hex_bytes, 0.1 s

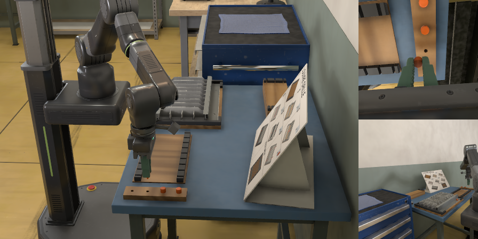R -114 779 1216, 1 100 0, -9 0 -100, 13. Base. Camera 853, -1 45 89, 100 3 0

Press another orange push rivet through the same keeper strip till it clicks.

7E06B47AD800800800FFB800800800
